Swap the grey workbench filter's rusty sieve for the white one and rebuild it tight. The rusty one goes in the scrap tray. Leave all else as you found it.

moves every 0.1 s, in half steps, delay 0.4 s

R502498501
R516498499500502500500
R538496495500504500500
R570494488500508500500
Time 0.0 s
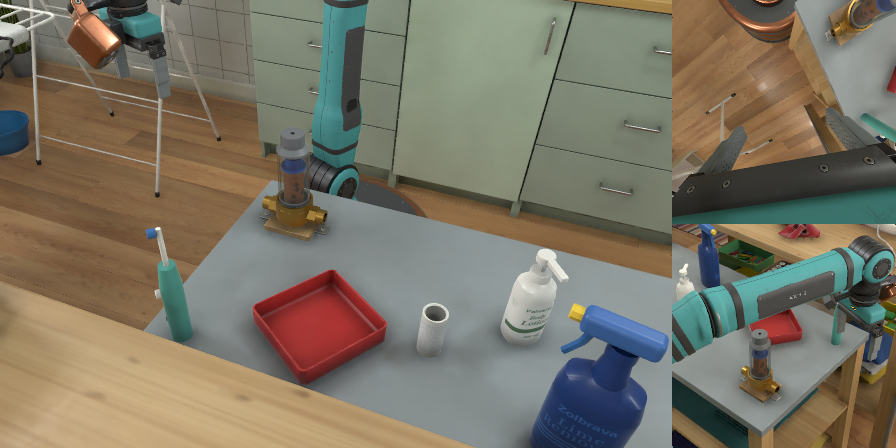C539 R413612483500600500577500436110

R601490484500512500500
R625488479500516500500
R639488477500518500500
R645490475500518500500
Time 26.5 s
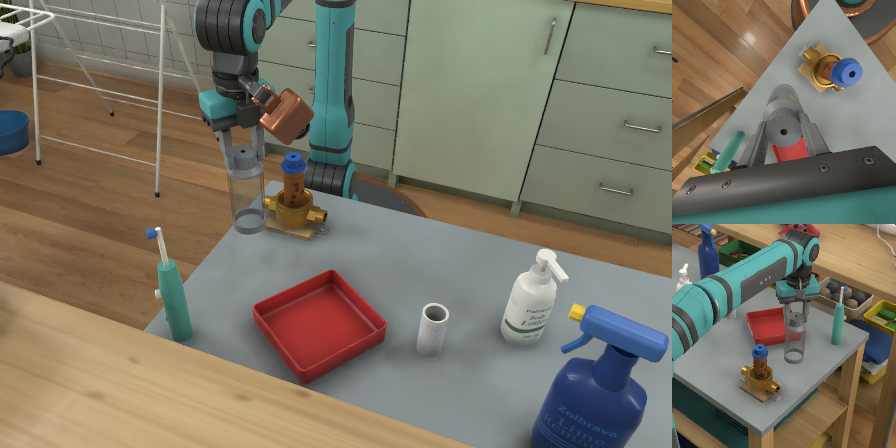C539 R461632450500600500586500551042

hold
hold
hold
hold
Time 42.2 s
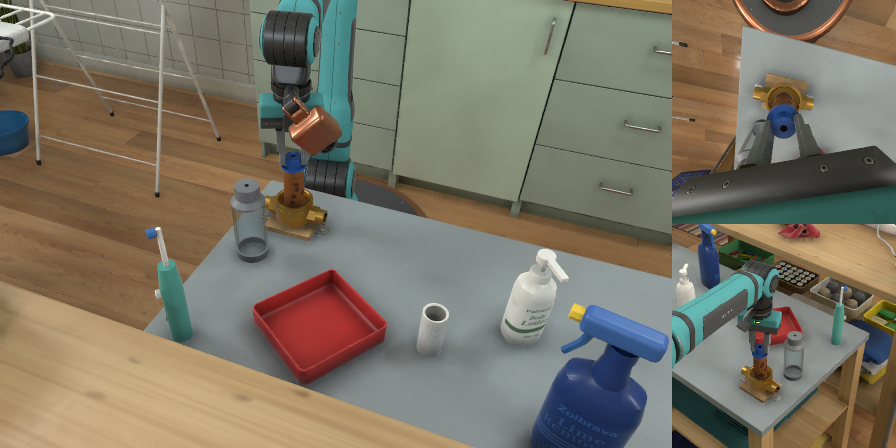C539 R480644472500600500598500518029

R499498504500348500500
R499498504500348500500
R499498504500348500500
R499498504500346500500
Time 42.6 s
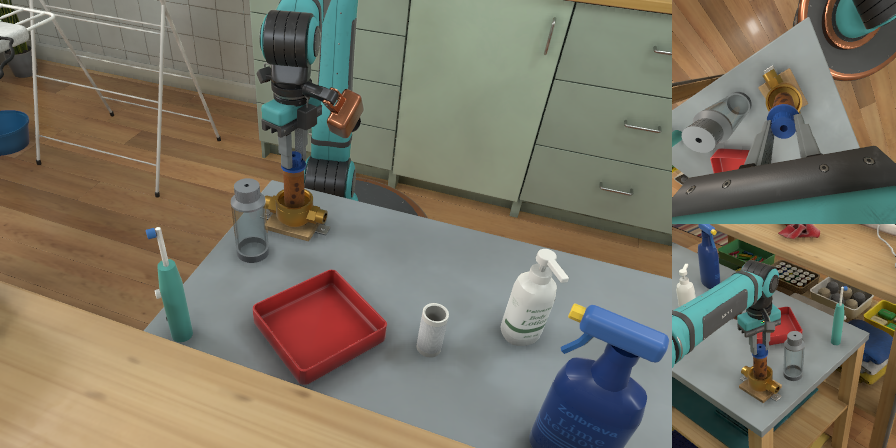C539 R480644473500600500553500585029

R499498502500346500500
R499498502500354500512
R499498502500394500500
R499498502500438500500
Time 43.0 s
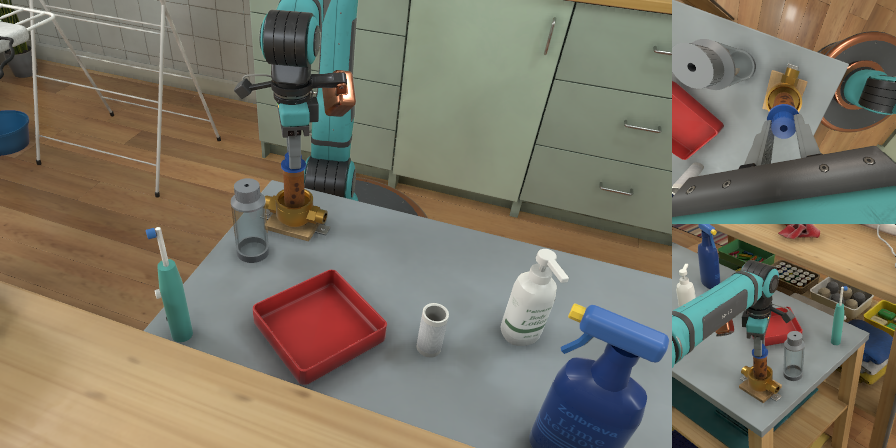C539 R480644473500600500473500596029

hold
R501498502500500500500
R501498502500544500500
R502498501500590500500
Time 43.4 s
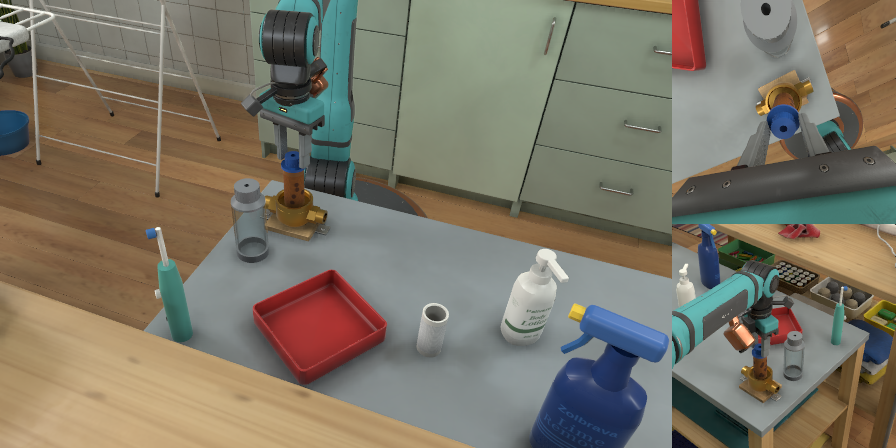C539 R480644473500600500413500550041

R502498501500626500500
R501498502500644500500
R501498502500650500500
R501498502500652500500
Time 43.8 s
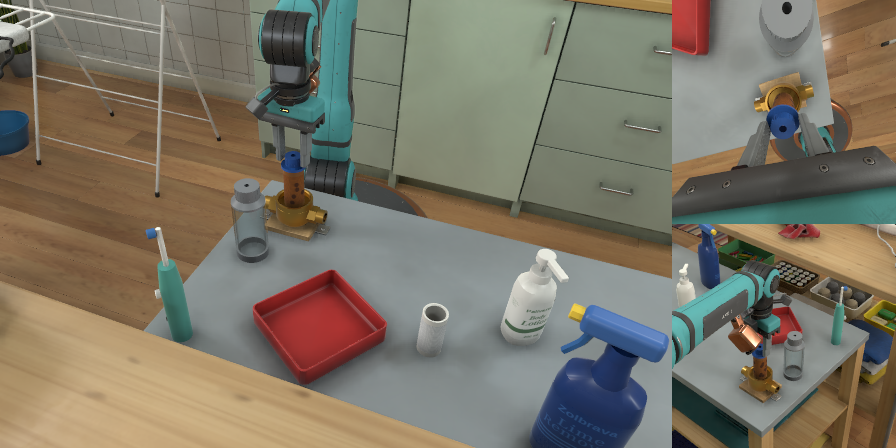C539 R480644473500600500411500545041

R501498502500652500500
R501498502500652500500
R501498502498652501500
R501498502498654501500
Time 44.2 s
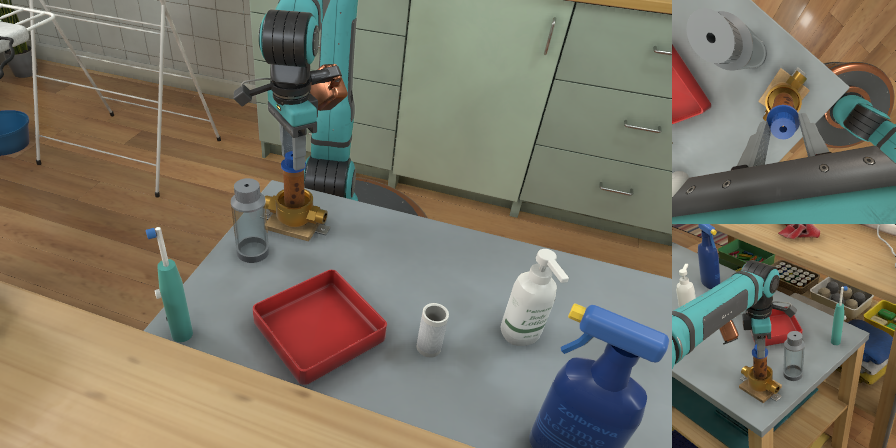C539 R480644473500600500453500588041

R501498502498654501500
R501500502500652500500
R501500502500652500500
R501500502500652500500
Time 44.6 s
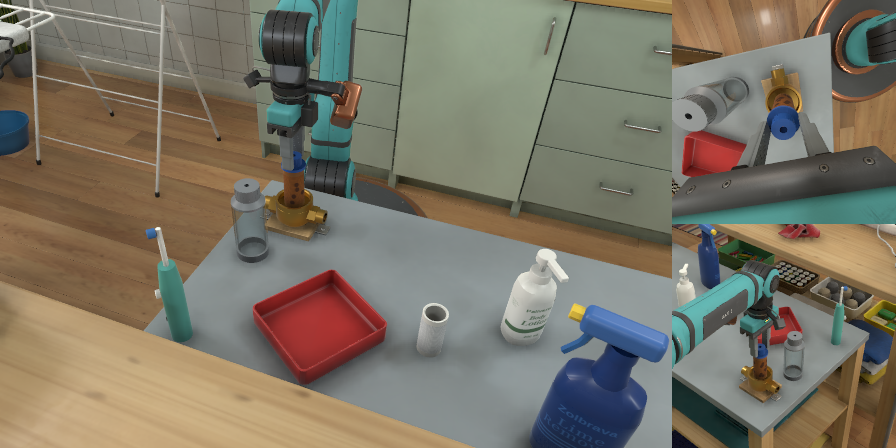C539 R480644473500600500542500591041

R501498502498652501500
R502498501498652501500
R502498501500652500500
R502498501500652500500
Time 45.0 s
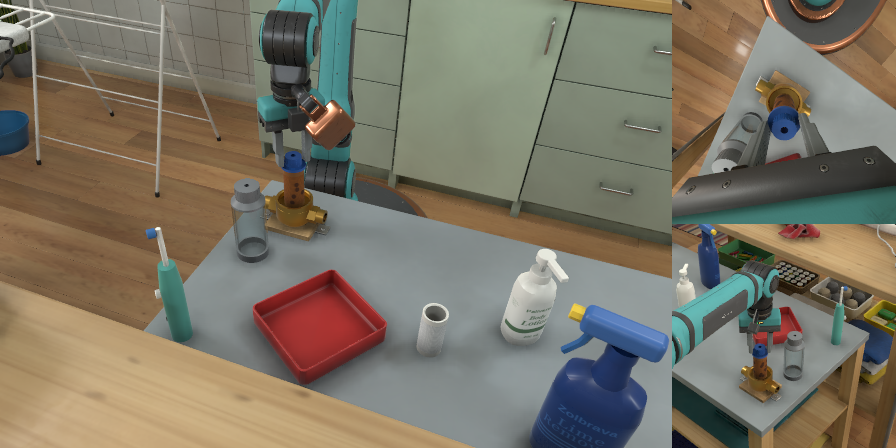C539 R480644473500600500595500530041

R501498502501652502500
R501498502501652502500
R501498502501654502500
R501498502500654500500
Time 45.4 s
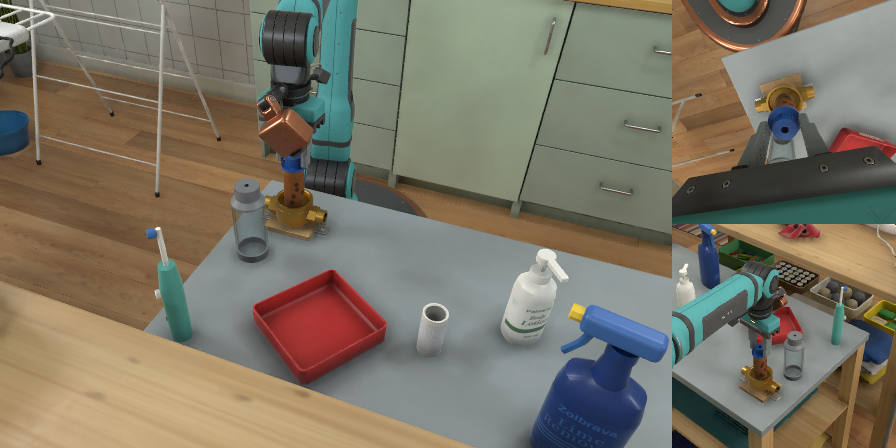C539 R480644473500600500587500450041

R501498502500652500500
R501498502500652500500
R501498502500652500500
R502498501500652500500
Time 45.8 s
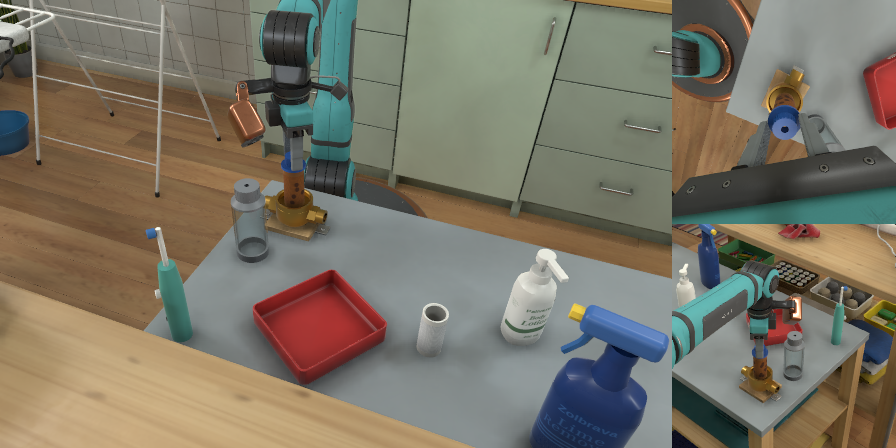C539 R480644473500600500522500402041

R502498501500652500500
R502498501502646499500
R501500502502608499500
hold
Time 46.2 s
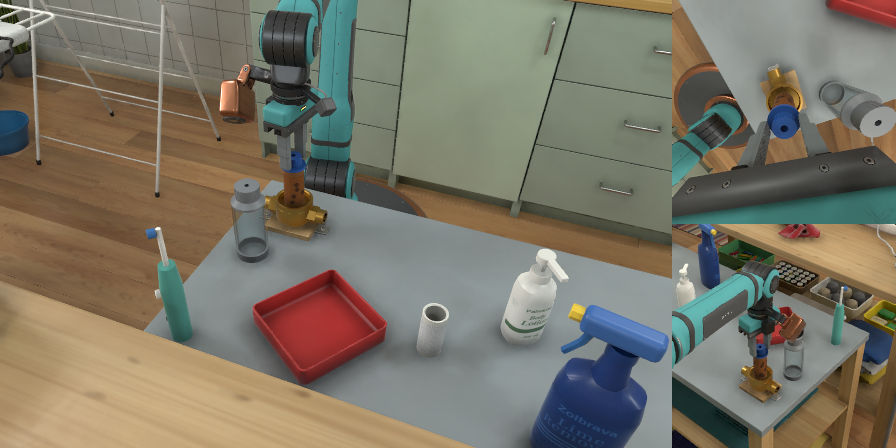C539 R480644473500600500452500412041

hold
R501498502500508500460
hold
hold
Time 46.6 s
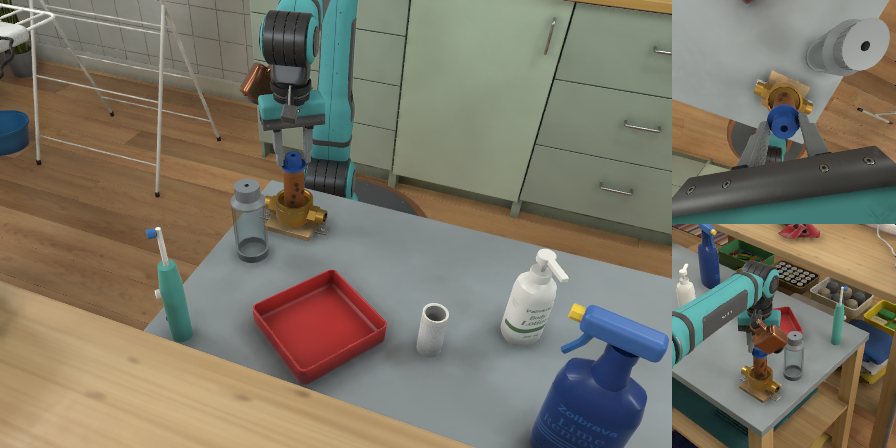C539 R480644473500600500402500481041

hold
hold
hold
R501496502500454500500
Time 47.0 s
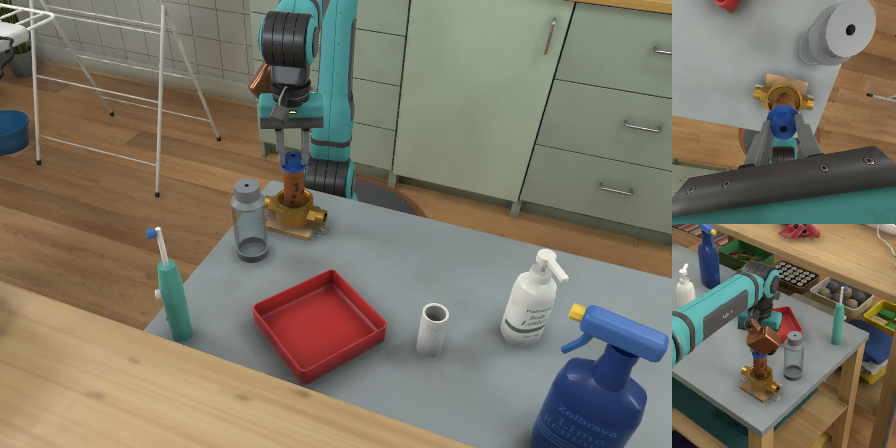C539 R480644473500600501400500492030

R501496502500408500500
R501496502500370500500
R501494502500354500500
R501494502500350500500
R501494502500348500500
R502494501500348500500
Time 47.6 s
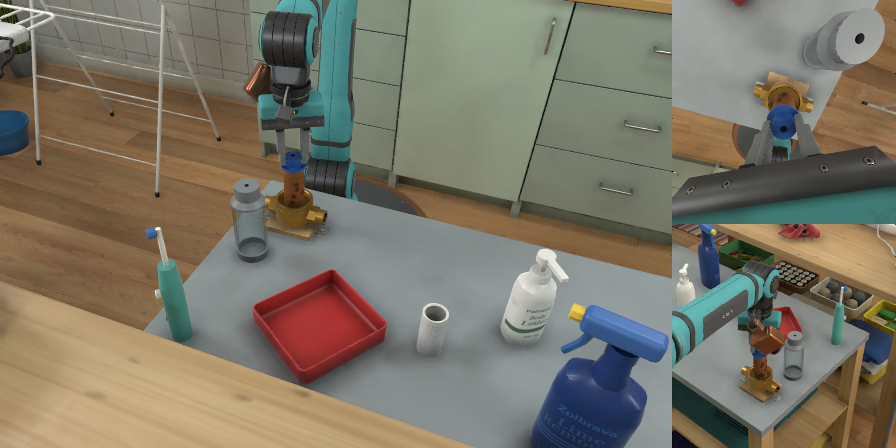C539 R480644473500600501403500475030

R503492503500348500500
R503492503500346500500
R503492503499346498500
R503492503500346500500
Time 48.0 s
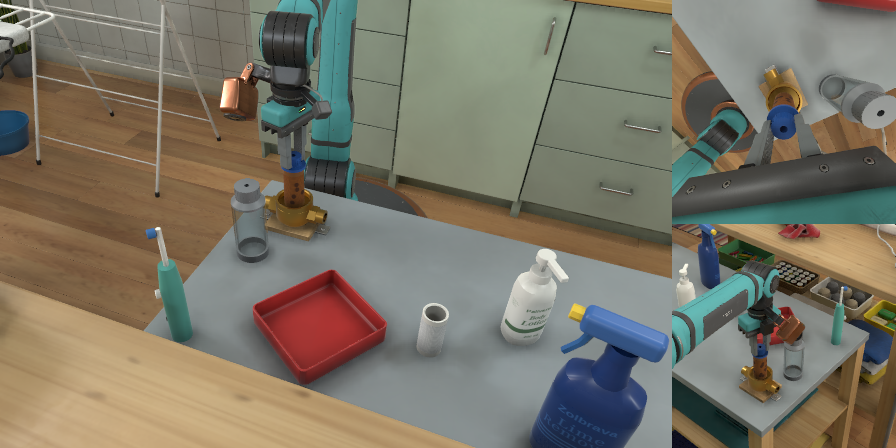C539 R480644473500600501450500413030

R501492504500348500500
R502492506500348500500
R502492506500348500500
R502492506502348499500
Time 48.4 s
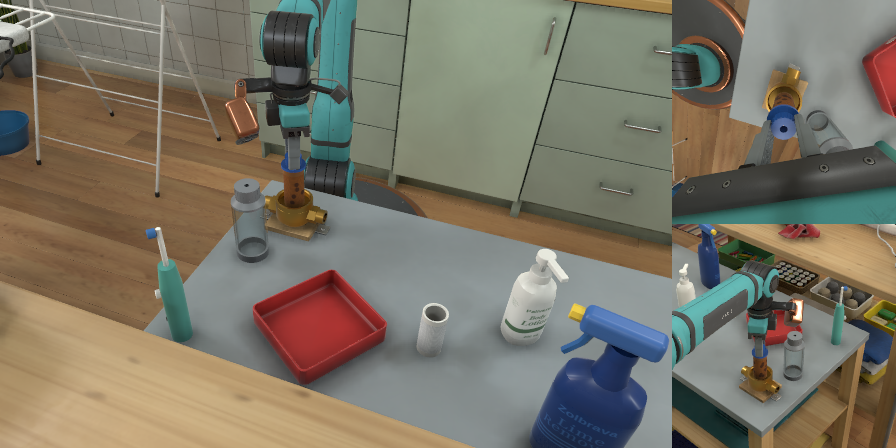C539 R480644473499600500531500405030

R502492506502348499500
R502492506502346499500
R500492506502346499500
R500492506502346499500
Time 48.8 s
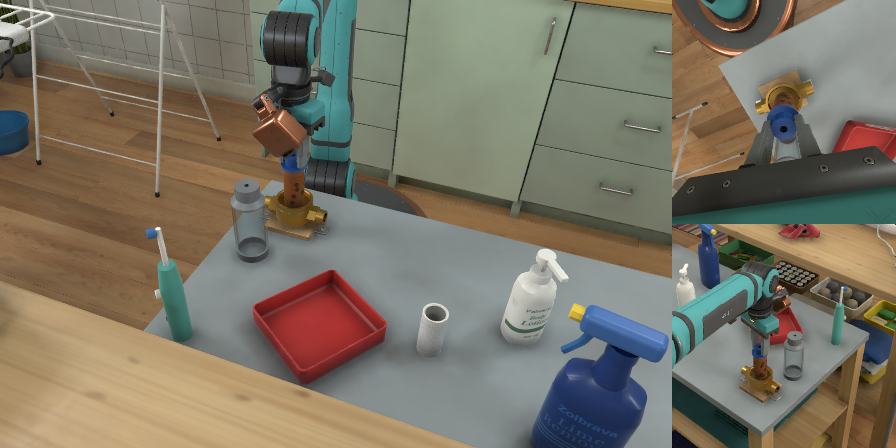C539 R480644472499600499591500458030

R500492506500348500500
R500492506500348500500
R499492504500348500500
R499492504500348500500
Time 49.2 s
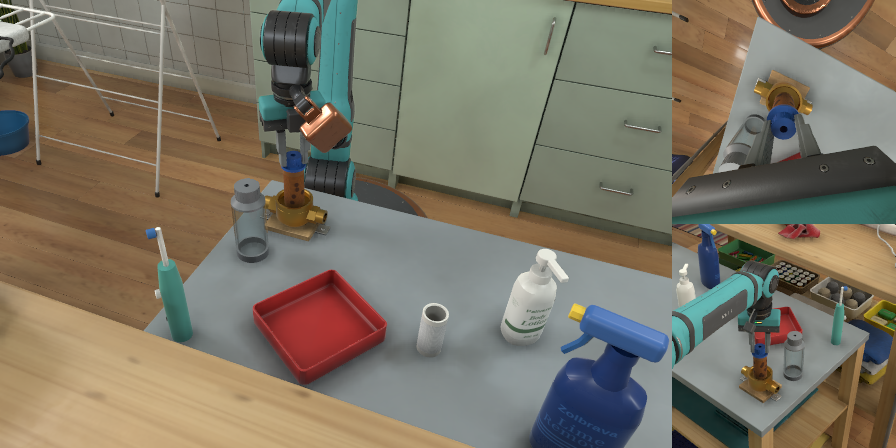C539 R480644472500600499596501529030

R499492504500348500500
R499492504500348500500
R499492504500346500500
R499492502500346500500
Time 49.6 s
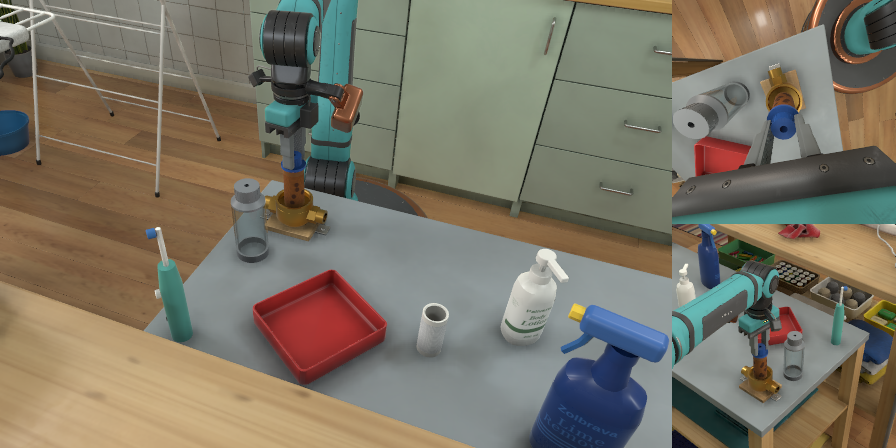C539 R480644473500600499534501594030

R499492502500354500500
R499492502500394500500
R499492502500438500500
hold
